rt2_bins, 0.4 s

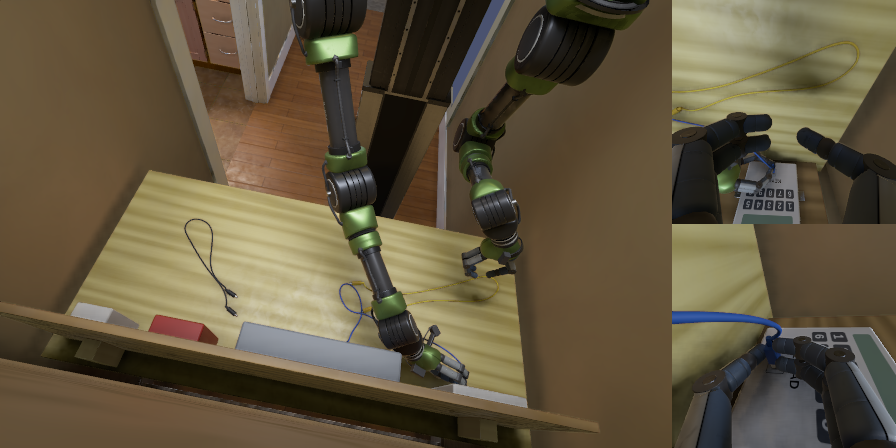R 601 261 74, 30 94 -18, 3 18 98, 7, tips 0 -26 148, 12 -3 137, -12 -3 138. L 343 280 147, 24 0 -97, 0 100 0, 24, tips 0 21 130, 12 -20 131, -12 -20 131. Base. Camera 744 -123 955, -50 0 -87, -17 98 10

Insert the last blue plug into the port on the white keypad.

0 130 128 127 128 128 128 255 128 128 128 128 126 131 128 129 128 128 128 128 128 128 128 206 128 128 128 128 128 128 128 128 128 128 128 128
